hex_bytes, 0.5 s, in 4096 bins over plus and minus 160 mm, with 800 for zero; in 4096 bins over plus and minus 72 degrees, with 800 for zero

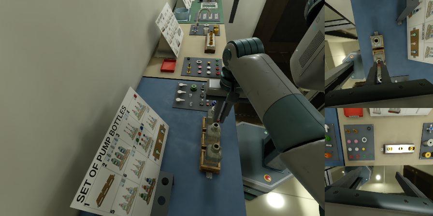R 412 386 1045, 0 100 0, 36 0 93, 128. L 176 466 326, 0 100 0, -98 0 19, 12. Base. Camera 662, -5 77 64, 100 7 0

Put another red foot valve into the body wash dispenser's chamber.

8008008008008008000007FF7FF92A800800800FFB800800800
